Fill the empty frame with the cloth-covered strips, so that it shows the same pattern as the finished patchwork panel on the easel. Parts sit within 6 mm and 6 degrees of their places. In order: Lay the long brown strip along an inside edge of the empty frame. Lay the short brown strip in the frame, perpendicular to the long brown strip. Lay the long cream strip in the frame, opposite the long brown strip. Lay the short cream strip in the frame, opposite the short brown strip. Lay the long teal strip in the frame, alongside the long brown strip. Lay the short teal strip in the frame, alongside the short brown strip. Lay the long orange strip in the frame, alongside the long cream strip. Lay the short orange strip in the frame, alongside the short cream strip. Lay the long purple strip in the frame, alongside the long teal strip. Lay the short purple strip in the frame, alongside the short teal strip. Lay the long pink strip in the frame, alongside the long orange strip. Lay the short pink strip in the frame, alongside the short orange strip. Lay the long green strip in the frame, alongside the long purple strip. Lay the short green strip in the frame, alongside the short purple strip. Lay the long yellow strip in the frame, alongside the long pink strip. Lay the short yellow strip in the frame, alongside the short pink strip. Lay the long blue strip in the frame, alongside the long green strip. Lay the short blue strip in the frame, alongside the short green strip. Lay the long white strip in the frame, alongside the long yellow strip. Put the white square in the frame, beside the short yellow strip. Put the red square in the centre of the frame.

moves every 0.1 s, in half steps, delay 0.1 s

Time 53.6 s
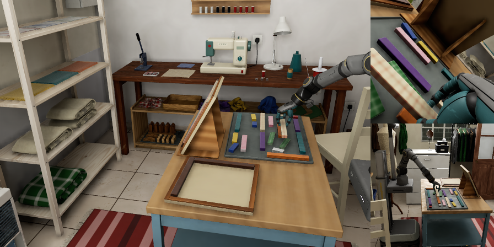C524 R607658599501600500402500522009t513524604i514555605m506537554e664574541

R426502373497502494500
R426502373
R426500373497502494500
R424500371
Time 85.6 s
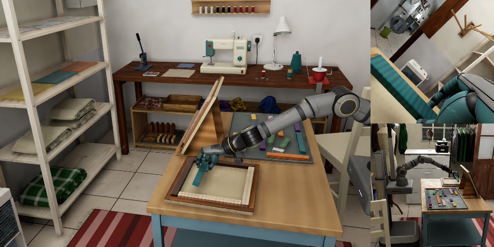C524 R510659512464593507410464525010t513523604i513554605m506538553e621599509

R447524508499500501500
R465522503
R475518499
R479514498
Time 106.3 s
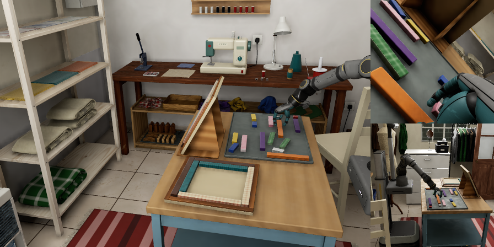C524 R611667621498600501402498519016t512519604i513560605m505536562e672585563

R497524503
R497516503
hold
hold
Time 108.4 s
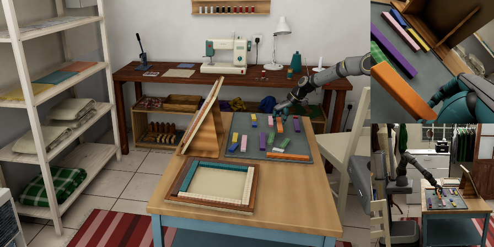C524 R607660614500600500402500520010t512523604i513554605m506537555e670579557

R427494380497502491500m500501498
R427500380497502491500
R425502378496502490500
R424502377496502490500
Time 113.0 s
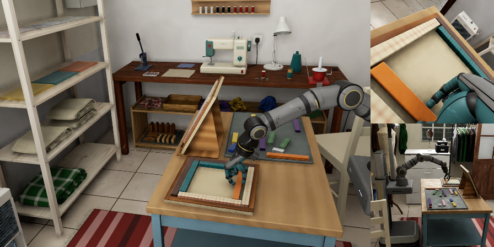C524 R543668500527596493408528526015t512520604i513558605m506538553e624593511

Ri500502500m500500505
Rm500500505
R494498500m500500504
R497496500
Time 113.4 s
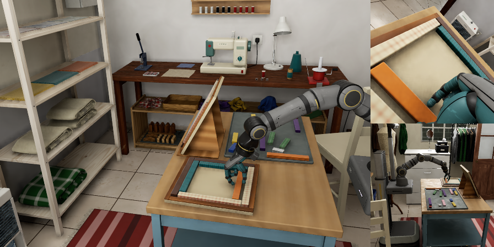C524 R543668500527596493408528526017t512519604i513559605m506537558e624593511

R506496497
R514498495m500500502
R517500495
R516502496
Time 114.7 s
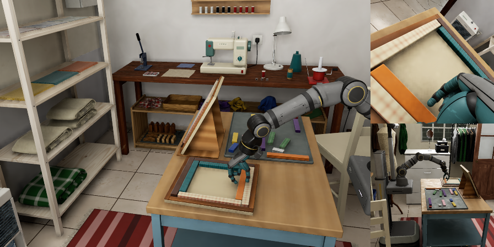C524 R545666500528596492408529525017t512519604i513560605m506537562e626590511

R524462526510468505500m500500501
R540470540511458506500
R548478546511454506500
R552486550512454508500
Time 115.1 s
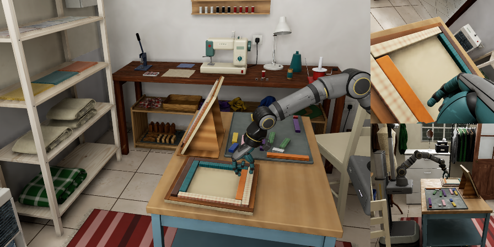C524 R550660504526597502404525510017t512519604i513560605m506537562e631584513

R555492550512454508500
R556496552511454509500
R555500553511452509500
R555502553510452510500
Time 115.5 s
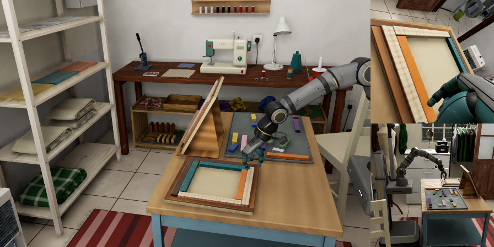C524 R560658512519597514403521486017t512519604i513560605m506537562e640576518

R555502553508452512500
R553502552508454512500
R552500550507454513500
R549500550507454513500
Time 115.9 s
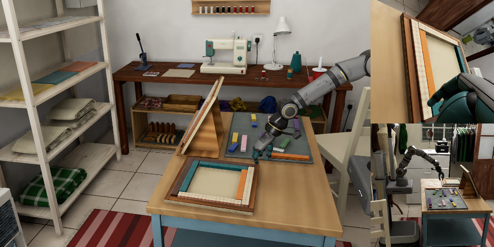C524 R569658521507597522409515462017t512519604i513560605m506537562e650571524

R549502553505452514500
R549502556505452514500
R549504556502452514500
R549504556502452514500
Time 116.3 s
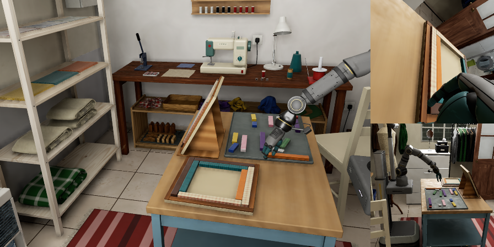C524 R578658530493596526421510440017t512519604i513560605m506537562e659568530

R547504557502452514500
R547504557501452516500
R549506558501452516500
R549508558498452515500
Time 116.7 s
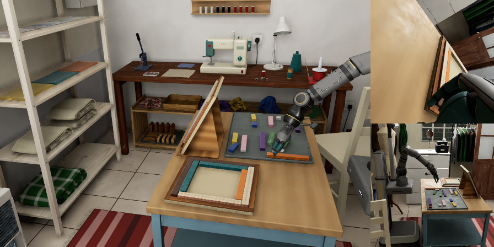C524 R588658538479595523439506421017t512519604i513560605m506537562e667568537

R550512560498452515500
R552516559498452515500
R549520556497454514500
R539526545497462511500
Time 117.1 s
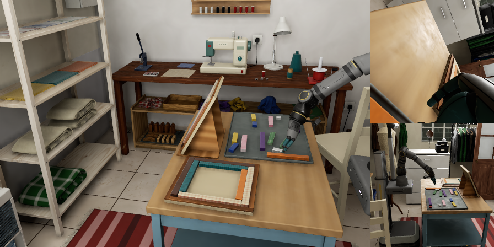C524 R597660546466593515462501408017t512519604i513560605m506537562e674570544

R526528534497472508500
R513524520498482504500
hold
hold
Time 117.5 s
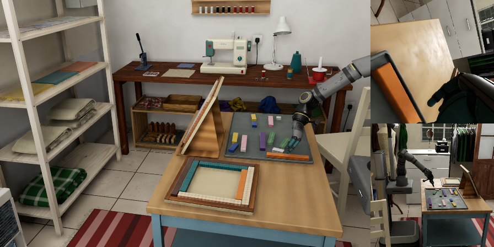C524 R602663551460591508476498403017t512519604i513560605m506537562e677574552

hold
hold
R494514503
R496526504499500499500
R496534504
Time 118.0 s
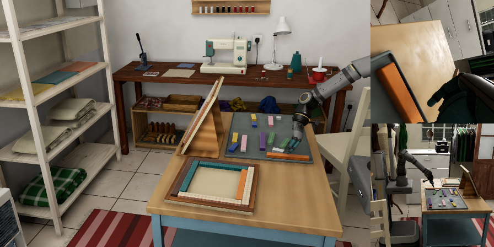C524 R602665551460591507477498403017t512519604i513560605m506537562e677576553

R494536505
R495530507
R497524508
R497516508
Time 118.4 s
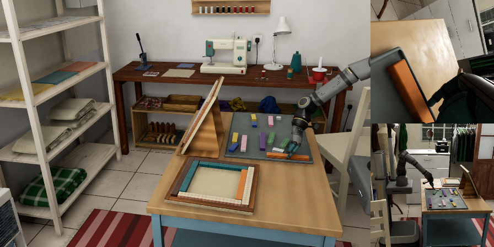C524 R602670551460592507477498403017t512519604i513560605m506537562e676578556

hold
hold
Rt501502500i500497500
Rt501504500i500495500
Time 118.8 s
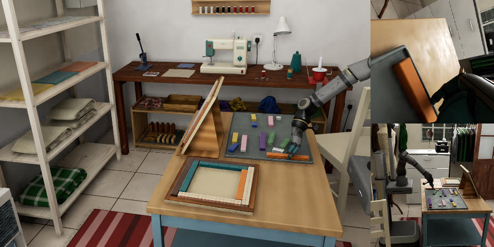C524 R602671552460592507477498403017t512519604i513560605m506537562e676579557

Rt500504500
Rt500504501i500495500
hold
Rt500501500i500497499
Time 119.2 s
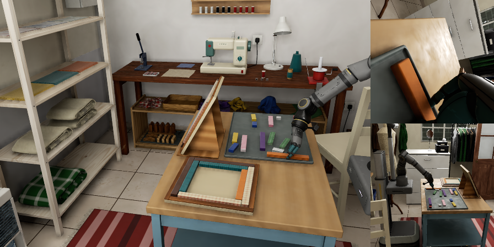C524 R602671552460592507477498403011t513522605i513556606m506537562e676579557

Rt500506498i501492498m500500498
Rt501511496i502488496m500500497
R494500503t501512496i502488496
R494490503t501512496m500500497
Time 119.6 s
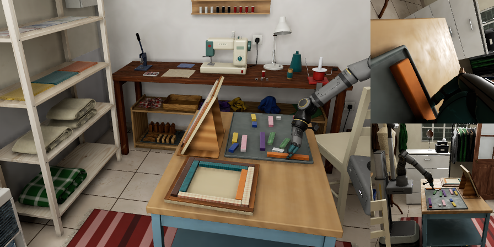C524 R602671552460592507477498403010t513523604i513554605m506537560e676579557

R491476503t501514496i501487496m500500497
R483458497499500501500
R468444486496500501500m500500497
R442446464491500503500
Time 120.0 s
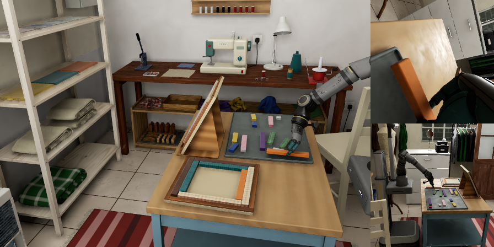C524 R601666551460591507477497403010t513523604i513554605m506537557e676577555

R416456442490500504500
R397472427489500502500i502487496m500500498
R387484419489502502500
R384492416487502504500
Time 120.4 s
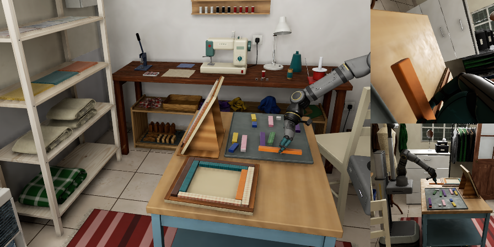C524 R589659542460591503477492403010t513523604i513554605m506537555e672576553

R383498415487502504500m500501498
R383500415487502504500
R382500413488502505500
R380500415488502505500
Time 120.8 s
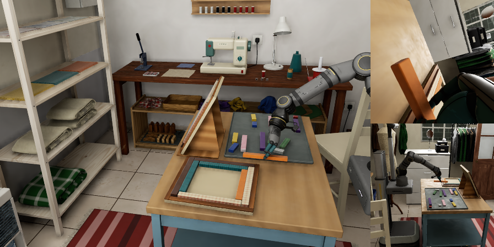C524 R571658528459591497476486404010t513523604i513554605m506538553e659581555

R380500415488502505500
R381502416487502504500
R380502415486502505500
R380502415486502505500
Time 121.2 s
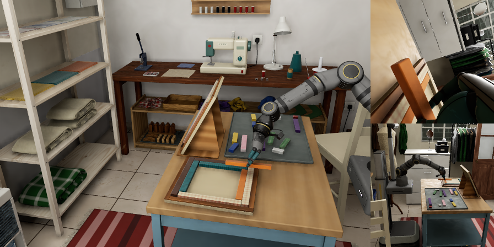C524 R552658514457590492476480405010t513523604i513554605m506538553e644589552

R379504416488502505500
R379506416488504505500
R379508419488504505500
R390512428488504505500
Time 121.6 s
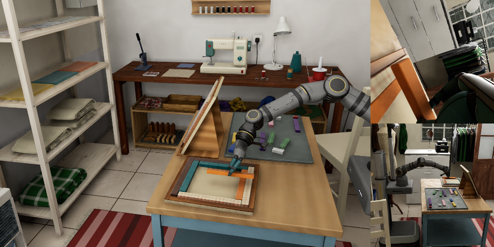C524 R532659498455588486476472407010t513523604i513554605m506538553e626603541

R402516438490502504500
R424522456493502504500
R443524471494502503500
R462520486
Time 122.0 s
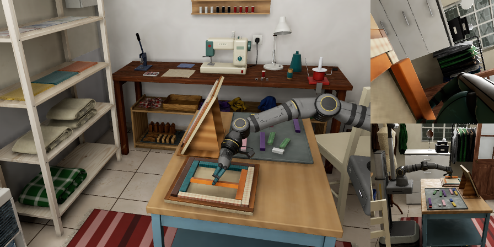C524 R520661489454587482475468408010t513523604i513554605m506538553e618615530

hold
hold
hold
R484502504499500501500
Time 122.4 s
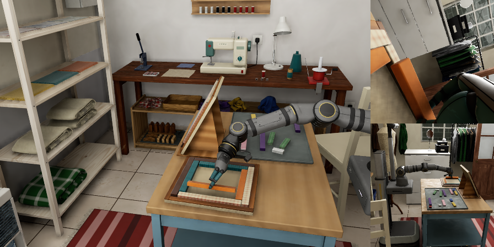C524 R519663488453586482475467409010t513523604i513554605m506538553e617617529

hold
hold
hold
R486506505499498496500
R486510505496494493500
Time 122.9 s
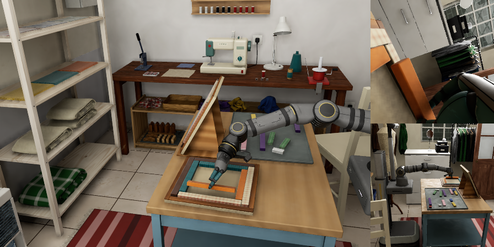C524 R519663488453586482475467409010t513523604i513554605m506538553e617618529

R486514505496494493500
R483514502497496494500
R479512503
R474512505
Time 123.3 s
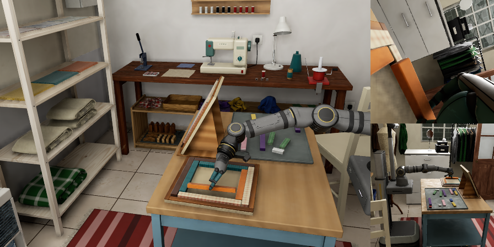C524 R519664488456588479477467409010t513523604i513554605m506538553e616621527

R476514503500500503500
R480518502500500506500
R486520502501500507500
R489520502501500507500t500510497i502490497
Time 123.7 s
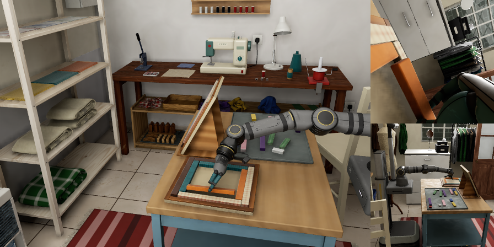C524 R518667489455587480477467408010t513523604i513554605m506538553e616623526

R490514501t500503499i501497499
Rt500499500i500501500
Rt500499500
Rt501498500i500502500
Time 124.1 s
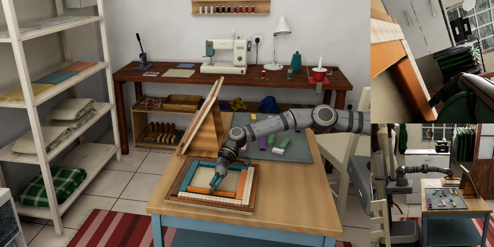C524 R519668488453586480478467408012t512522604i513555605m506538553e616622528

Rt501497500i500502500
Rt501497500i500503500
Rt501496500i500502500
Ri500501500
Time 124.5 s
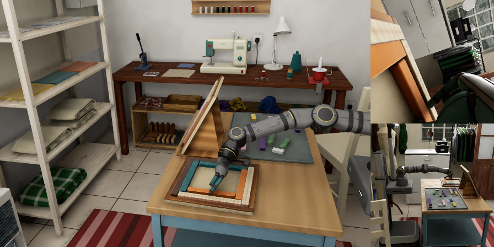C524 R519668488453586481478467408015t513521604i513558605m506538553e616622528

R484500501
R483496499t501496501
R481496488
R478498479t500499501i500501500m500500501
R478500477t499502500m500499504
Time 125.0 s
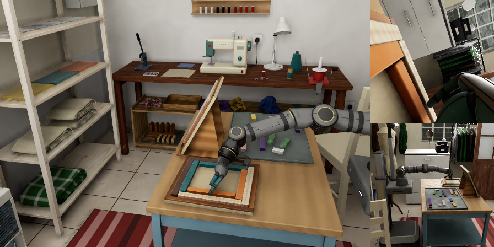C524 R519667487453586481478467408019t513517604i513558605m506538553e616621528

R477502481m500498506
R479502489m500499505
Rt500501500
hold
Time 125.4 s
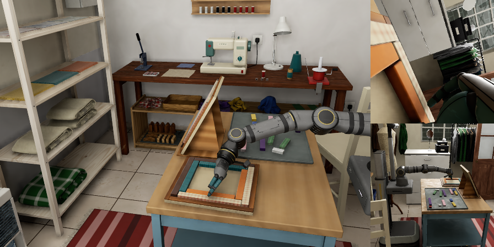C524 R518667484453586481478467408017t513518604i513559605m506536558e615623525

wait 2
R486502508
R487500512t500502500
R487486515499500499500
R491470517499504499500t500501500m500500502
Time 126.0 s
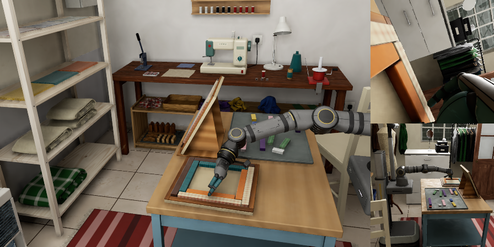C524 R518667485453586481478467408017t513519604i513559605m506537559e616622526

R504460531500512494500m499500503
R522458553502524490500t500499500
R540466578502532487500i500501500
R553478595502538485500m500500501
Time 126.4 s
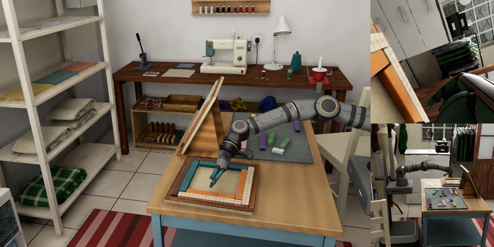C524 R521660490454587485470468410016t513519604i513560605m505537561e618614531

R560490603502542485500
R563498606502542482500
R563502606501542483500
R564502607499542482500e591404525
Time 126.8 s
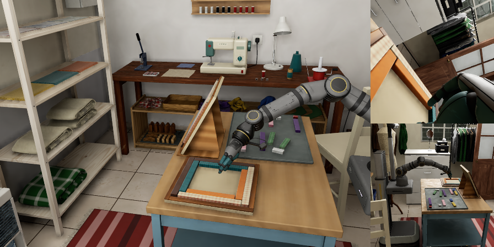C524 R533658509460591497445473421017t513518604i513561605m505536562e631595543

R562502609498544483500
R561502607498544483500
R560502608498544483500
R560500608496542484500
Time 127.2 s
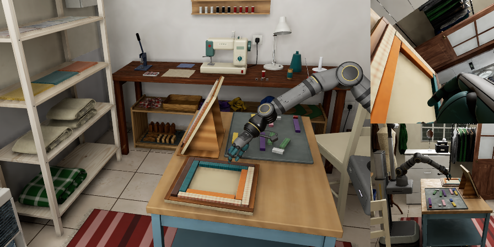C524 R543658524467594504427477435017t513518604i513561605m505536562e639587545

R558500610494544484500
R558500610494544484500
R558500610492544486500
R559500611492544486500
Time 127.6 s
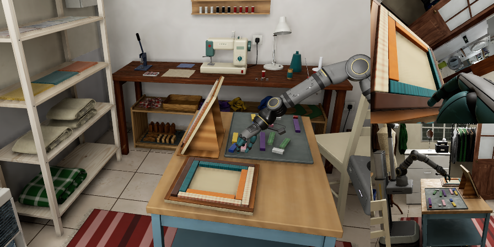C524 R554658542477597508412483455017t513518604i513561605m505536562e648580545

R559500611491542487500
R559500611491542487500
R559500611491544487500
R561502610489544488500
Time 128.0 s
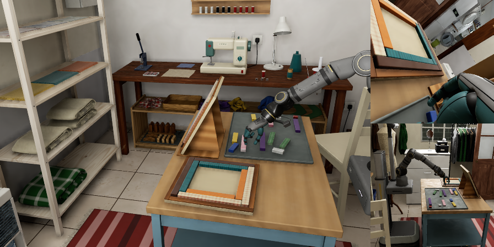C524 R565658559486599508403488478017t513518604i513561605m505536562e654576544

R559504611489544488500
R561510610488542490500
R554514603489540491500
R548520590490536493500
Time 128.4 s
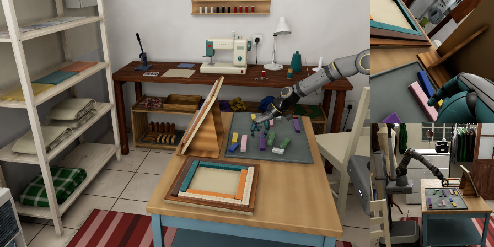C524 R576659577493600504400493503017t513518604i513561605m505536562e657574544

R534526566492528494500
R522528545493520495500
R509520524
R501512513
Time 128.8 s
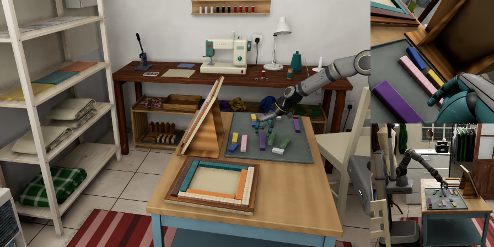C524 R583663586497600500402497518017t513518604i513561605m505536562e658575546

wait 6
R493500501
hold
hold
hold
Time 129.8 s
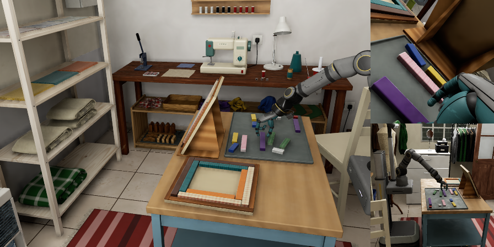C524 R583664587497600500402497520017t513518604i513561605m505536562e658576547

R491512505
R487524507501502499500
R487532507
R490532504
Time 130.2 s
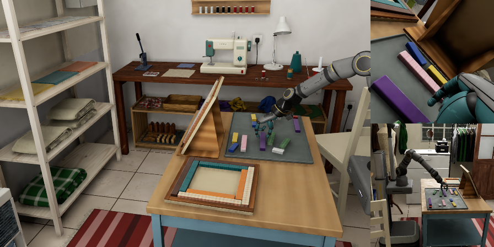C524 R582666587497600500402497520017t513518604i513561605m505536562e657576548

R491526503500500500500
R491522503
hold
hold
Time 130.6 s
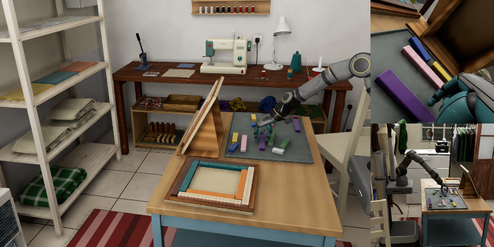C524 R582670587497600501402497520018t513518604i513561605m505536562e656578549

hold
Rt500503500i500497500
Rt500505500i500495500
hold
Rt500505500i500495500
